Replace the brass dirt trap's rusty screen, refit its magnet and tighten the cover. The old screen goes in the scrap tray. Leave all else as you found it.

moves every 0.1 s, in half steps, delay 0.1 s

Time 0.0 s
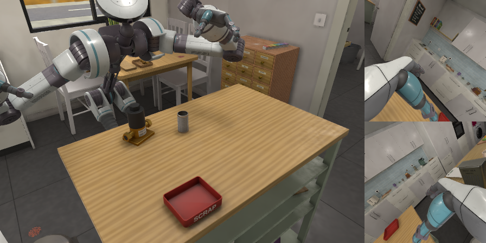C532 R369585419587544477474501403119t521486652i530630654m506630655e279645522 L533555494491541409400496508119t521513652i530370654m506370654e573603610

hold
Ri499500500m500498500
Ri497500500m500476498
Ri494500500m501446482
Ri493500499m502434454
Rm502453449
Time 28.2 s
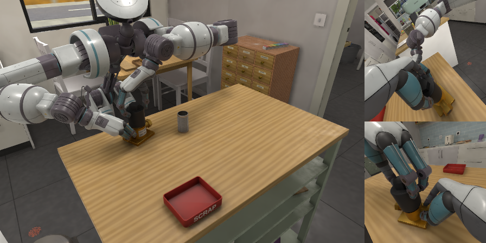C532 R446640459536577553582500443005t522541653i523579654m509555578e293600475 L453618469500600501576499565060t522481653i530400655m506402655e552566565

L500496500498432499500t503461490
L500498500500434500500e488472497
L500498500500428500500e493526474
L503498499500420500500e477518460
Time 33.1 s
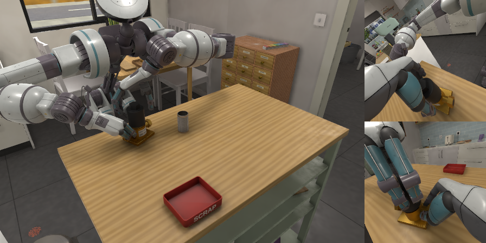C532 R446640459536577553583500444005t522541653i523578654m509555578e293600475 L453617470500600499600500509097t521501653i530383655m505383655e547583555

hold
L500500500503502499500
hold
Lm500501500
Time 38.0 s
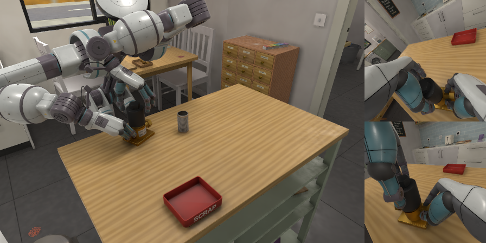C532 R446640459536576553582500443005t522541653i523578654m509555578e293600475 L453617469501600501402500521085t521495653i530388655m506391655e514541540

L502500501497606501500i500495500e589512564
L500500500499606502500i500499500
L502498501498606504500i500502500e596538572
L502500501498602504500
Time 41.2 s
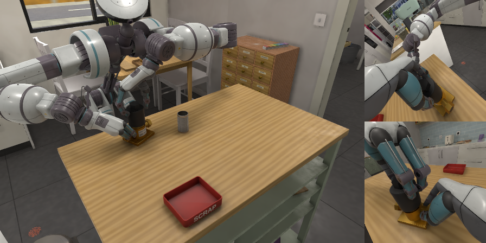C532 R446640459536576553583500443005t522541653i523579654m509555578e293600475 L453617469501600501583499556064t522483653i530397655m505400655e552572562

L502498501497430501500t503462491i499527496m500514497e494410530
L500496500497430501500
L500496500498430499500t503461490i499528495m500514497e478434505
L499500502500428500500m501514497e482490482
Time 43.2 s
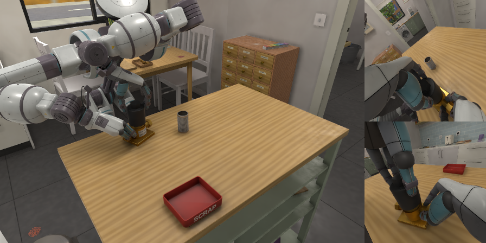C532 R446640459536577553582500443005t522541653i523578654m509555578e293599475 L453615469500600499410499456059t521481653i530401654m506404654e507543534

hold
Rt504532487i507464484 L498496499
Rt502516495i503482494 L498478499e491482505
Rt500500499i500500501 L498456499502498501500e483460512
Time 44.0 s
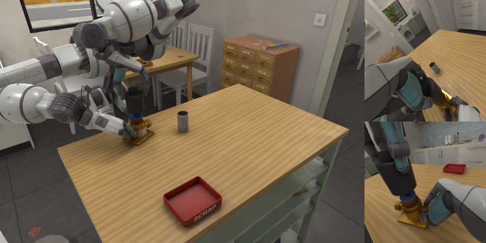C532 R446640459536576553583500444009t522539653i523581655m509555578e293599475 L454599469500600500411500454059t521481653i530401654m506404654e502530539

Rt500495500i499504500m500500502 L589468499500496500500e540478537
R501500498t500489500i499509500m500499507 L605492500e557498534
R499494497t499487500i498513500m500500507 L610504498500498500500
R497484496497500501500t500487500i499512500m500500507 L610502498
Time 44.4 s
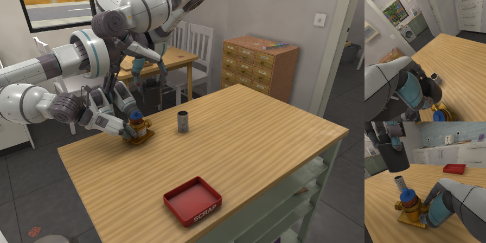C532 R446640459536577553583500444019t522532653i522588655m509555583e293600475 L474594469500600500412500452059t521481653i530401654m506404654e509524547

R496476494t500488500i500511500m500500507 L607500499501498498500
R495470493496500503500t500489500i500510500m500499506 L606500501499496497500
R494464490t500491500i500508500m500500504 L606502501
R494460490496500503500t500494500i500504500m500500502 L607502499500498500500
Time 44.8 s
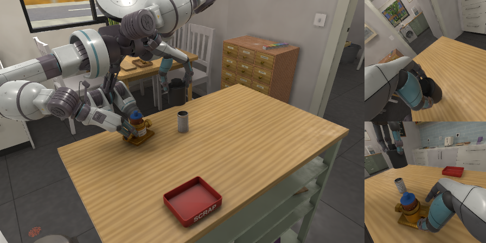C532 R444634457536578551582500443041t521517653i521603655m509554591e293600475 L497594469500600500413500450059t521481653i530401654m506404654e522527554

R495454491496500505500i500501500 L607502499500498500500
R496450494493500505500i500499500 L607502499e537508529
R501452498493500505500 L606502501499498497500e532506529
R503454504493500505500 L606502501499496497500e530510526
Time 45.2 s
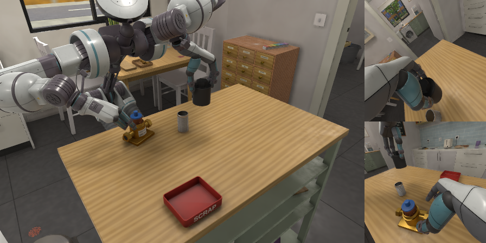C532 R443624455533581548582500443047t522512653i521605655m509554593e293599475 L521594469499600501414500449059t521481653i530401654m506404654e531530561

R507462508492502507500 L601502498e527512522
R510470512490502506500 L595502498e524512519
R509478513493500505500 L576500499498498499500e518510513
R506484510496500505500 L553500501
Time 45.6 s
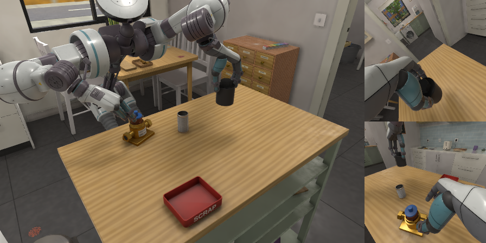C532 R445617457530586542582500442047t521512653i521604655m509554593e296594472 L542595469499600501415500447059t521481653i530401654m506404654e537533565

R503490504 L525498499
hold
L498500499
hold
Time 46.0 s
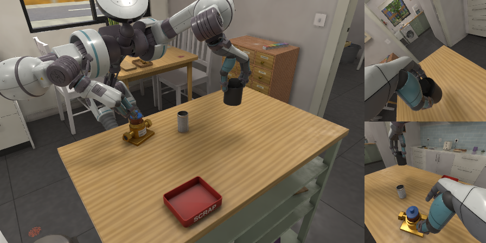C532 R445615458529587541582500442047t521512653i521604655m509554593e297592471 L548595469500600500415500447059t521481653i530401654m506404654e539534567

R503502504t500503500i500498500
R507512512t500505500i500495500
R515524523t500505500i500495500
R522534533
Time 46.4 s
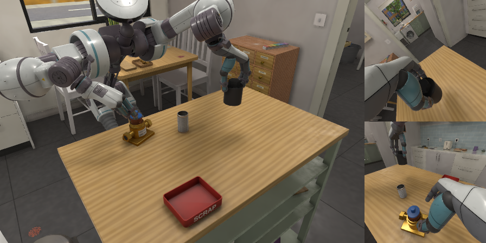C532 R446617460529587541582500442042t522516653i521601655m509554593e297592471 L548595469500600500415500447059t521481653i530401654m506404654e539534567

R526540537498500499500t501515499i502486499m500500498
R524536536t500501500i500498500m500500501 Lt504460490i500527495m500512498
R520528528i499502500m500500501
R511516514
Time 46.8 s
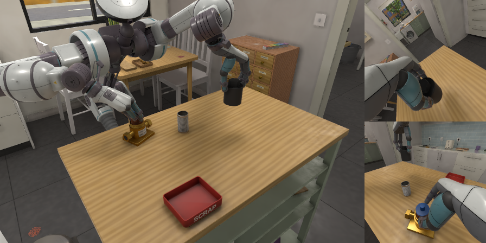C532 R452625467529587540582500442031t522523653i522594655m509554593e299589469 L548595469500600500415500447059t521481653i530401654m505403654e539534567

hold
Ri500501500
hold
R499500502t500502500i500498500
Rt500506500i501494500
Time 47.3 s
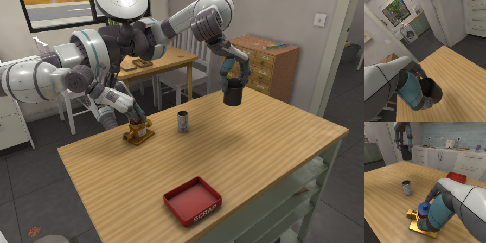C532 R453626468529587540582500442037t522518653i521598655m509554593e300588468 L547595469500600500415500447059t521481653i530401654m505403655e539534567

R500500500t500509500i501491500
Rt500511500i501490500
Rt500510500i501490500
Rt500503499i500494499m500500499
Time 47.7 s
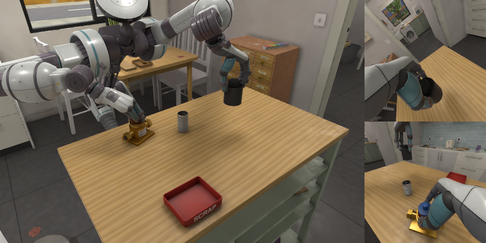C532 R453626468529587540582500442026t522526653i522590655m509554593e300588468 L548595469500600500415500447059t521481653i530401654m505403655e539534567

Rt502517496i503480495m500500497
Rt503532490i505467489m500499496
Rt503537488i506463487m500500496
R498494499t504538487i507461486m500500496
R498488499m500500496
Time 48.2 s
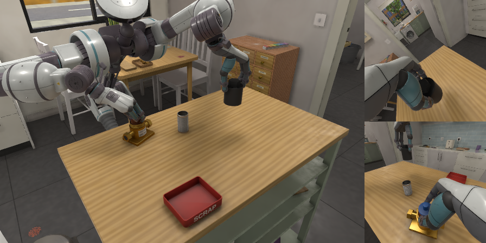C532 R453626468529587540582500442022t522528653i522588654m509554589e300588468 L548595469500600500415500447059t521481653i530401654m505403655e539534567

R500482500m500500496
R502478501m500500496
Rt510536488i493463485m500500496
Rt514535489i492464485m500500496
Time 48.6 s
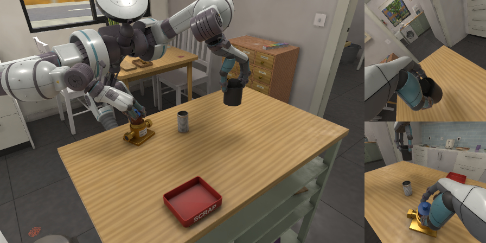C532 R452624468529587541582500442017t515532652i537584655m509554584e300588468 L547595468500600500415500447059t521481653i530401654m505403655e539534567

R499496497t516537487i491469486
Rt515535487m500501498
R501502498t507525492i502482494
Rt496508498i503492498m500500501
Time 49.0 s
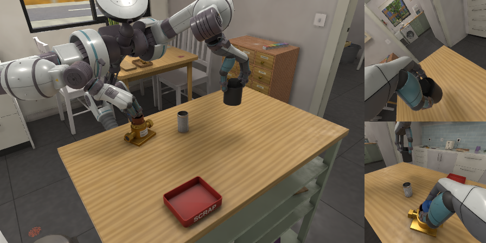C532 R452623468529587540582499442002t526540650i525571650m509554580e300588468 L547595469500600500415500447059t521481653i530401654m505403655e539534567

R499504502t492500500i504498500
Rt493500500i502498499
Rt496500500i502499499
R501504498t498501499
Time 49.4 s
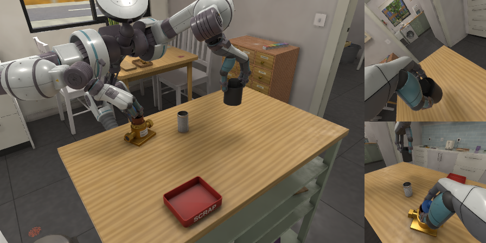C532 R452623469529587540582500442007t521536651i529573652m509554580e300588468 L547595469500600500415500447059t521481653i530401654m505403655e539534567

R501504498t498500499i501501500
R500504500t499493500i499510502m500500503
R500504500t500486501i496521503m500497506
R500504500t501481502i494528503m500499509
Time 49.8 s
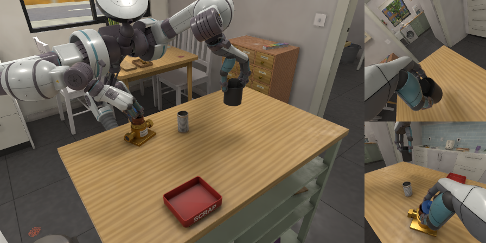C532 R452624468529587540582500442012t519533651i530576652m509554581e300588468 L548595469500600500415500447059t521481653i530401654m505403655e539534567

R500506500t502488502i491530502m500501508
R504510497t501496501i491529500m500502506
R504512497i492521498 Lt505460489
Ri493514498
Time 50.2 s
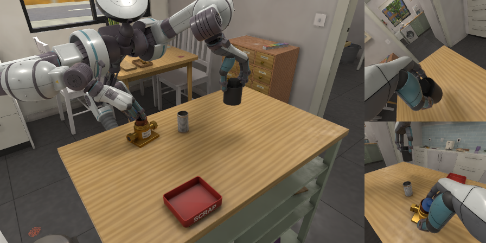C532 R452624469530587540582499442040t521517653i522601654m509554591e300588468 L547595469500600500415500447059t521481653i530401654m505403655e539534567

R501508498i494509499
Ri495506500
R502508496i495504500
Ri496503500
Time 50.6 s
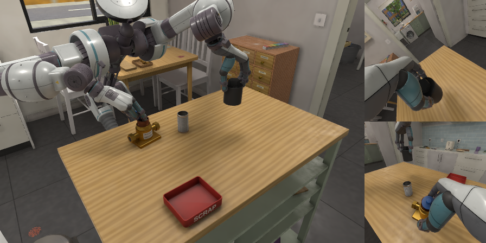C532 R452625469530587540582498443042t521518653i520606654m509554592e299589469 L547595469500600500415500447059t523481653i530400655m505403655e539534567

Ri496502500
Ri496502499
Ri497502499
Ri497502499
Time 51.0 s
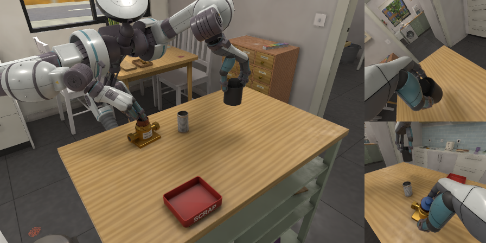C532 R452624468530587540582498442040t521518653i520603655m509554592e299589469 L547595469500600500415500447059t523481653i530400655m505403655e539534567

Ri497502500
hold
Ri497502500
hold
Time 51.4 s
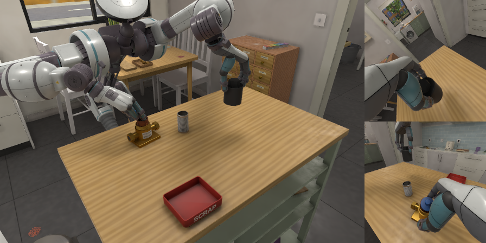C532 R452625469530587540582498442039t521518653i521600655m509554592e299589469 L547595469500600500415500447059t523481653i530400655m505403655e539534567

hold
hold
Ri498504500
hold
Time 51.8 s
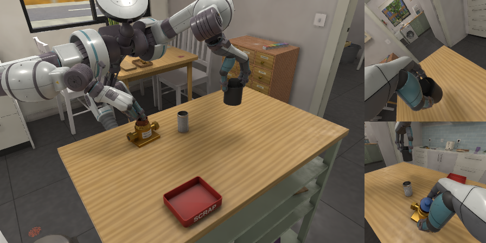C532 R452625469530587540582498443038t521518653i521598655m509554592e299589469 L547595469500600500415500447059t523481653i530400655m505403655e539534567

hold
hold
Ri498507499
hold
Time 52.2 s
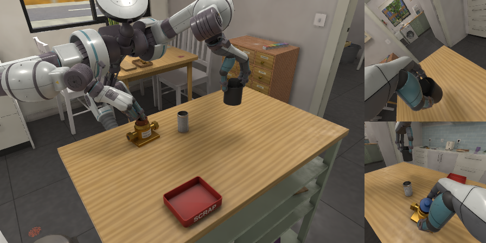C532 R452625469530587540582498443037t521518653i521596655m509554592e299589469 L547595469500600500415500447059t523481653i530400655m505403655e539534567

Ri498509499 Lt503460490m501513497
Ri497510500
Ri497511500
hold
Ri498509500
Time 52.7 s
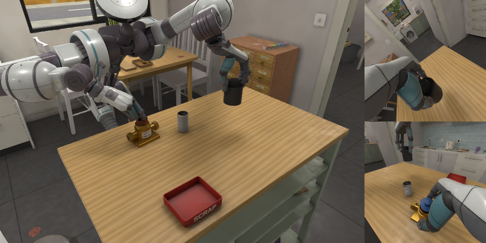C532 R452625469530587540582498443038t521518653i521598654m509554592e299589469 L547595469500600500415500447059t522481653i530400655m506403655e539534567

R502504496 L495502491500504500500
R502498496 L486506480500510500500
R502494496i498509500 L473512464500518500500
R502490496 L461514452500526500500e479502474
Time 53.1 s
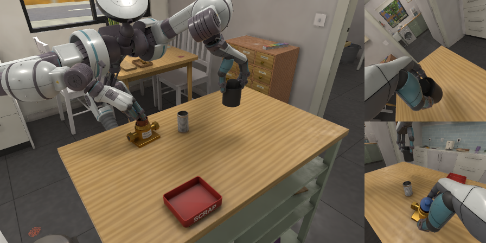C532 R452624469529587540582499442039t521518653i521600655m509554592e299589469 L545596466500600500413500451059t522481653i530400655m506403655e539535566

R502488496i499506500 L453514446500530500500e475502470
R501488498 L450514442498534499500e476506466
R501488498i499503500 L449518440498536499500e476508466
R501488498i500501500 L448518439498534499500e476510468
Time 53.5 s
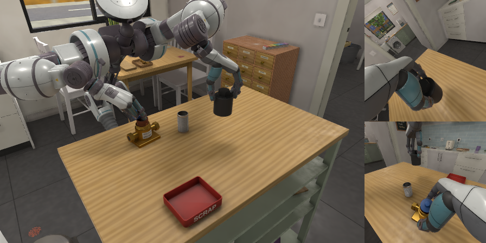C532 R452622468529587540582500442041t521518653i520605655m509554592e300588468 L535599454500600501404500473059t522481653i530400655m506403655e534536559

R501488498i500498500 L448516439498534499500e476512468
R500488500i501496500 L446516438498536499500e476514468
R498484499i501495500 L448520439497536501500e478514472
R498482495i501495500 L451524440497534501500e480516472
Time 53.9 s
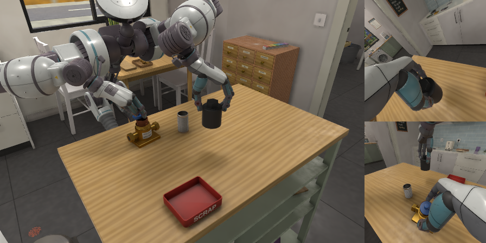C532 R453619468529587540582500442041t521518653i520603655m509554592e300587468 L524603440501600501400501500059t522481653i530400655m506403655e528538551

R495482487500504500500i501496500 L457530448497534501500e487520476
R494486477500506500500 L462540455497536501500e496526480
R492486471500506500500 L468556464497536501500e507528490
R492488471500506500500 L479572474498534499500e517534497
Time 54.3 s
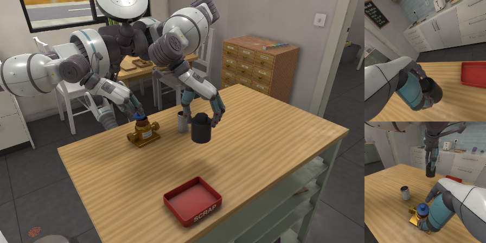C532 R451616464530587540580500440038t521518653i522599655m509554592e300587468 L514611429500600501403500526059t522481653i530400655m506403655e524543546

R494490475500506500500 L491580487498532499500e528540502
R496492480500506500500 L499580497499528502500e533538510
R497494487 L502568501499520502500e528530511
L501548503499514502500e518522504
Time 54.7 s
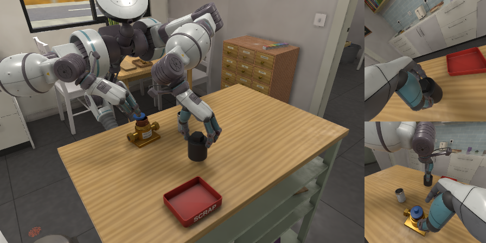C532 R450613459532587538577500437038t521518653i522599655m509554592e299588469 L512628427501600501412500547059t522481653i530400655m506403655e529551545

L499532502
L500524500497502501500
L500518500
hold
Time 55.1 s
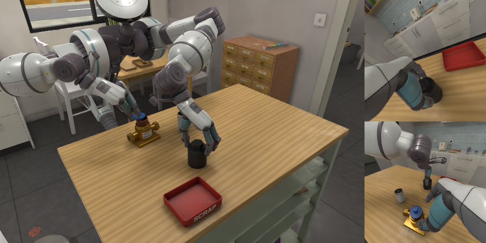C532 R450613459532587538577500437038t521518653i522599655m509554592e299588469 L512634427500600500414500551059t522481653i530400654m506404654e531555546

hold
L501500498500500500500
hold
hold
hold
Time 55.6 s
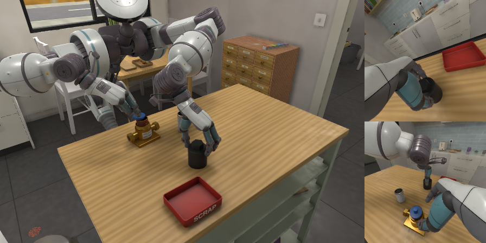C532 R450613459532587538577500437038t521518653i522599655m509554592e299588469 L512634426500600499414501551059t522481653i530400655m506403654e531555546

hold
R512510512t501502500i500497500 L499504502t501477496i499516498m500507498
R526520524t500504500i500495500 L501506503502500501500t500498500i500502500m500501500
R532524531t500504500i500495500 Lt500501500i500499500m500499500
R531520528t500504500i500495500
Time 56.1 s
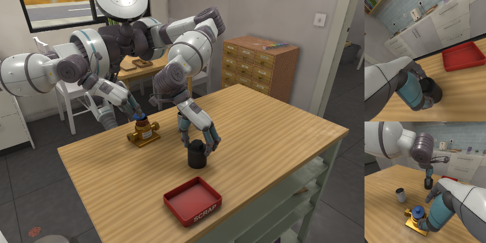C532 R453616462532587538577500437035t521519653i522596655m509554592e301586468 L512634427500600500414500551060t522482653i530400655m506403654e532555546

R518512518t500504500i500494500 Lt500499500i500499500m500499500
Rt500504500i500494500 L501502498t500499500i500499500m500499500
Rt500504500i501494500 L498488499t500503500i500495500m500495500
R498500499t500504500i501494500 L498470499t500508500i500491500m500492500
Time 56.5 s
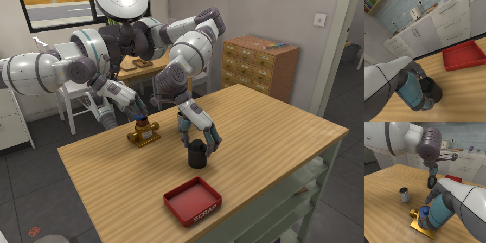C532 R457618466532587538577500437027t521524653i522589655m509554592e303582466 L512635427500600500414500551064t522484653i530398654m506402654e532555546

Rt500504500i501494500 L500452500t500511500i500490500m500490500
Rt500504500i500494500 L500446500t499510500i499490500m500490500e494470508
Rt500504500i500494500 L498450499
Rt500505500i500494500 L498460499i500498500
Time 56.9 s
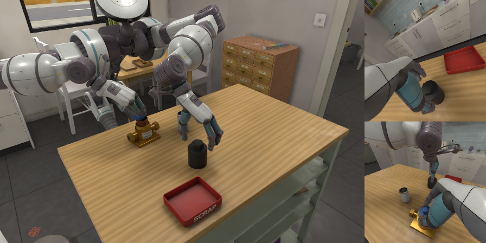C532 R457618466532587538577500437019t521529653i523582655m509554592e303582466 L512626427500600500414500551085t522494653i530387655m505391655e531551547

Rt500505500i501494500 L500482500i500501500
Rt500505500i501494500 L502494501i500502500
Rt500505500i501494500 Li500503500
Rt500505500i501494500
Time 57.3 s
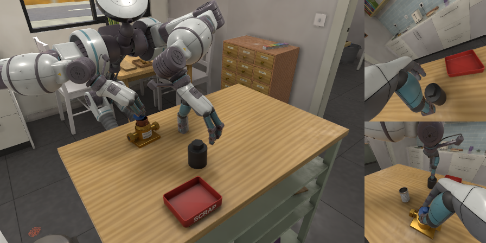C532 R457618466532587538577500437010t521534653i524575655m509554592e303582466 L512621427500600500414500551090t521497653i530385655m505388654e530549548

Rt500501500i500498500
Rt500506498i501493497m500500499
Rt501511497i502489496m500500496 Lt500501500i499498500m500507499
Rt501515496i502486495 Lt500507500i496492500m501527489
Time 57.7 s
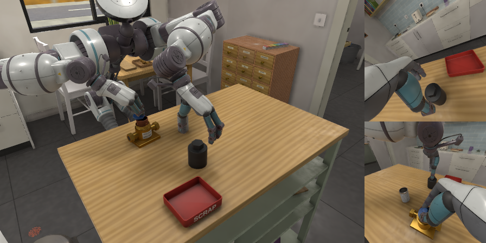C532 R457618466532587538577500437005t522537653i524571655m509554592e303582466 L512621427500600500414500551089t521497653i530387655m505388654e531549548

Rm500500496 Lt500513499i493487499m502551463
Rt501515496i502486495m500500496 Lt500514499i493487498m503547447
Rm500500496 Lt501510499m502526458
Rm500500496 Lm501507480
